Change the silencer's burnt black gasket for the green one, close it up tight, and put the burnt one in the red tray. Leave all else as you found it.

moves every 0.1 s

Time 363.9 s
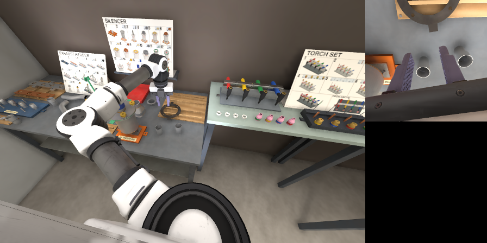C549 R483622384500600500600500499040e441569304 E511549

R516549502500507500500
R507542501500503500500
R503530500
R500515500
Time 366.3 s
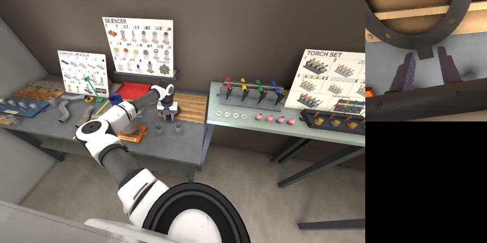C549 R486650384500600500600500494027e442584306 E511549

hold
hold
hold
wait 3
R500487500
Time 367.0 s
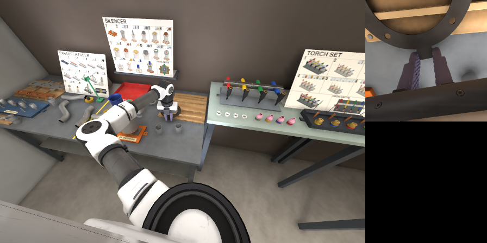C549 R486649384500600500600500494020e442584306 E511549

R500473500
R501459499
R503451497
R508449492500501500500
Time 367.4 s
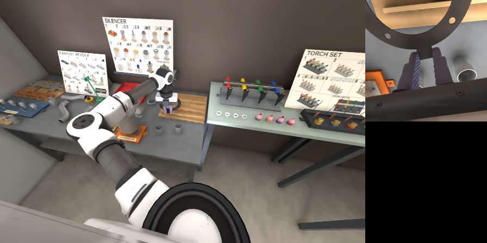C549 R487634384500600500600500494020e442576305 E511549

R513450487500502500500e500479498
R516451485500502500500e501479498
R516451485499502500500
R515452485499502500500
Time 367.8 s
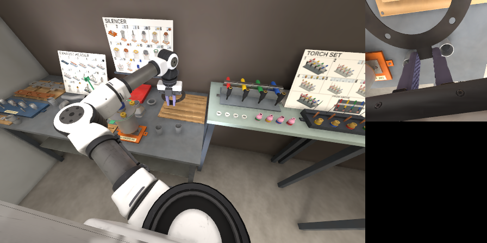C549 R494610377500600500600500491020e442566304 E511549

R515454486500503500500
R512462488
R509473491
R505486496
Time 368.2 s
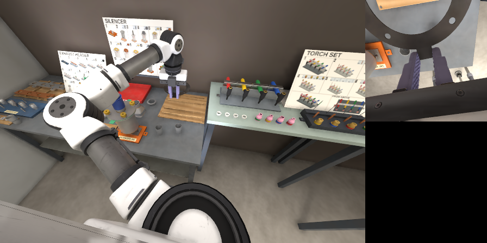C549 R498596372500600500599500489020e443558303 E511549

hold
hold
R500500500500501500500
hold
hold
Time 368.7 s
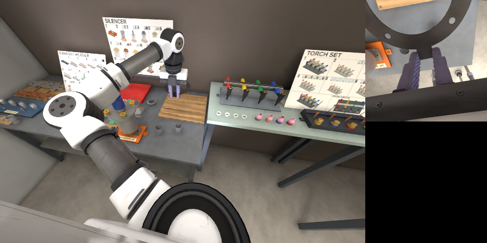C549 R498595372500600500599500488020e444557303 E511549

hold
B500502500
B501506500
B501510500
B502514500
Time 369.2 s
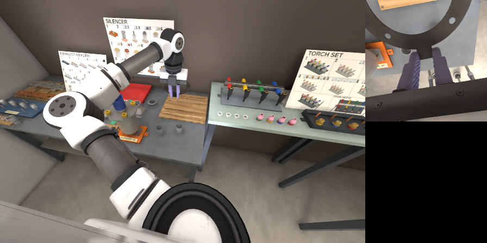C549 R498595372500600500599501488020e444557303 E511549

B503518500
B503522501
B503526501
B504529500
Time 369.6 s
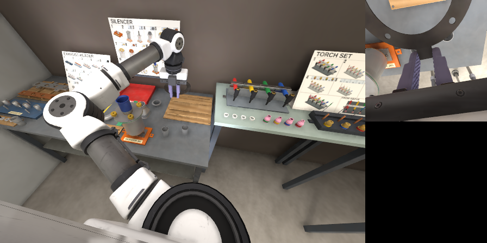C549 R498595372500600500599501488020e444557303 E511549

B505532500
B505535500
B505537501
B505539501
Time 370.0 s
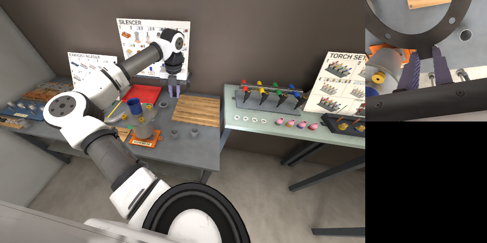C549 R498595372500600500599500488020e444557303 E511549

B505541501
B506543500
B506544500
B506545501
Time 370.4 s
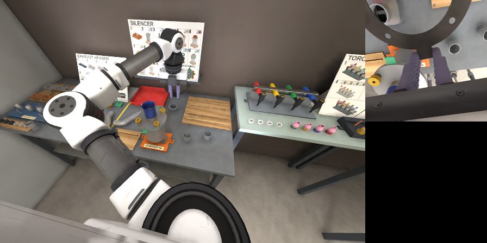C549 R498595372500600500599500488020e444557303 E511549

B506545501
B506545501
B506545500
B506544500
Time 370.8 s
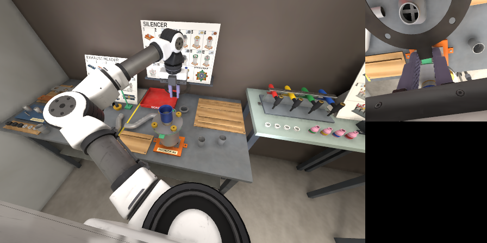C549 R498595372500600500599500488020e444557303 E511549

B506543500
B505541501
B505540501
B505537501
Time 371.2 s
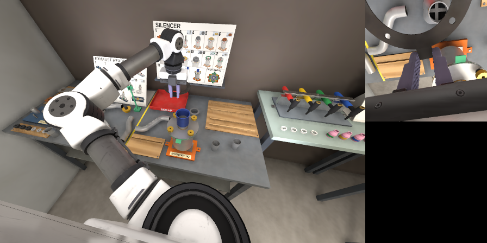C549 R498595372500600500599500488020e444557303 E511549

B505535500
B504532500
B504529500
B503525501
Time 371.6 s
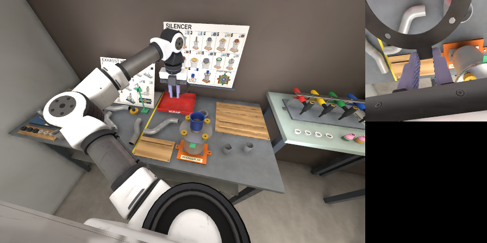C549 R499595372500600500599500488020e444557303 E511549

B503521501
B503517500
B502514500
B501510500
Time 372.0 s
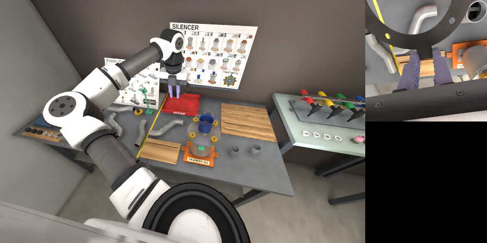C549 R499595372500600500599500488020e443557303 E511549

B501506500
hold
hold
hold
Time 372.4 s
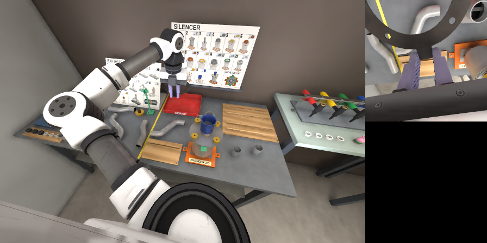C549 R498595372500600500599500488020e444557303 E511549

hold
hold
R501512503500501500500
R501526507
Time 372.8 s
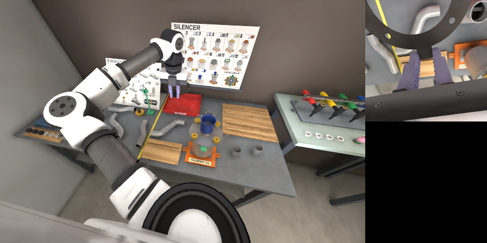C549 R498596373500600500599500488020e444558304 E511549

R501539511500502499500
R502546513500503499500
R502548513500503500500
R502547513
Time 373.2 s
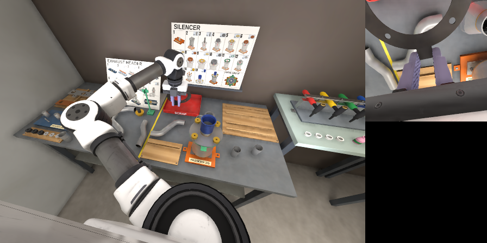C549 R499615378500600500599500484020e444567307 E511549

R501538511501502500500
R501527508
R500513504
R500504501
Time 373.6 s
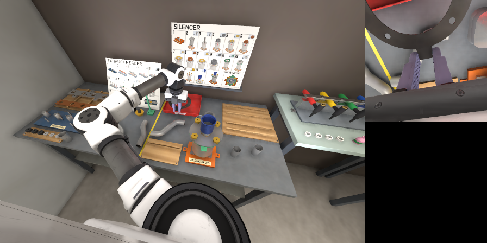C549 R500627381500600500598500482020e445573309 E511549

R500500500
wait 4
R501499500
hold
hold
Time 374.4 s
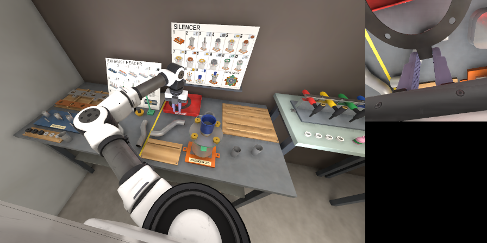C549 R500627381500600500598500482020e445573309 E511549

hold
R502506511
R504512523
R507518534
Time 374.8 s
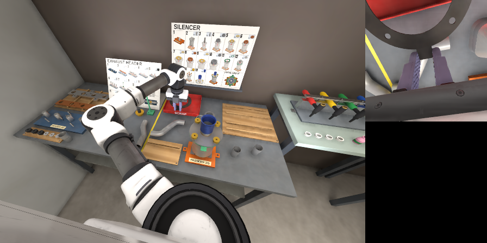C549 R501631388500600500598500482020e448575312 E511549

R508521540
R508522541
R507523537501501501500
R504526525
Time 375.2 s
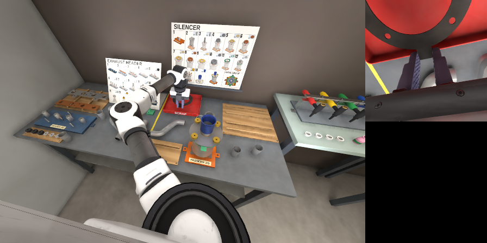C549 R504641404500600500598500482020e461579323 E511549

R503529514
R501526506
R500520502
R500514500
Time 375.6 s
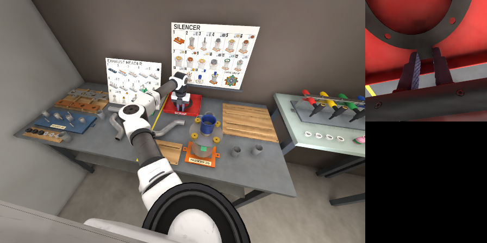C549 R505651406499600500598501482020e465584325 E511549

R500511500
R500506500
hold
hold
R500500500500500499515
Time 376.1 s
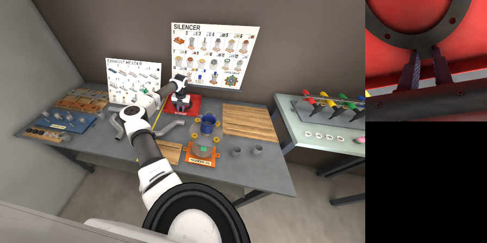C549 R505653406499600500598501481020e465586325 E511549

hold
hold
hold
R500498500
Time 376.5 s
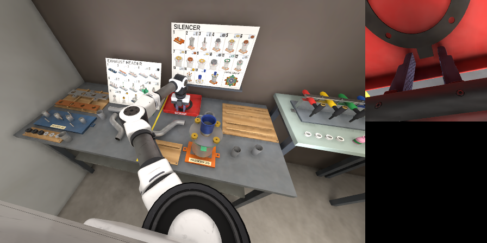C549 R505653406500600500598500481035e465586325 E511549

R500489500
R500477500
R499463500
R499455499499500500500
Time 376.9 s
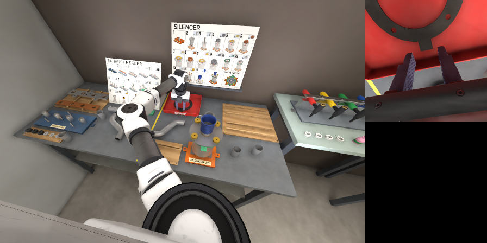C549 R505644406500600500598500481035e464582325 E511549

R499452495
R499452490
R496454484
R495457478
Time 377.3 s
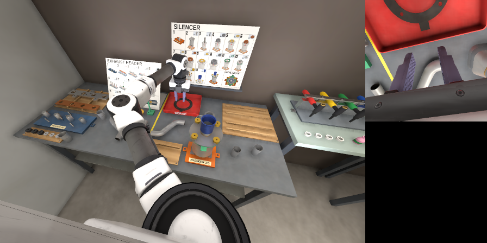C549 R504623402500600500598500481035e461571322 E511549

R494462471
R494466466
R493469464e477488478
R492472464
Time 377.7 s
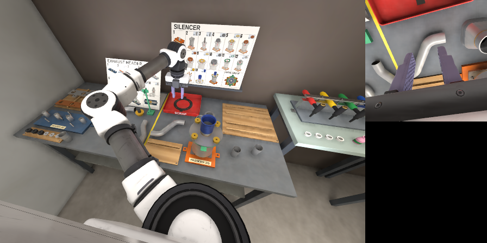C549 R501608388500600500598500481035e452564314 E511549

R494479471
R496486479
R498493490
R499498497
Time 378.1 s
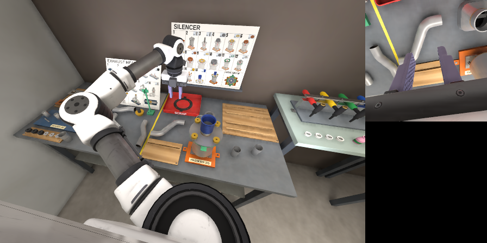C549 R499601379500600500598500481035e446561308 E511549

hold
hold
hold
hold
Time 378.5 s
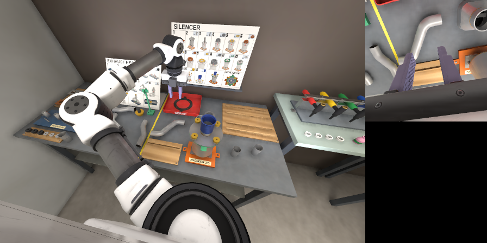C549 R499601379500600500598500481035e446561308 E511549

hold
hold
hold
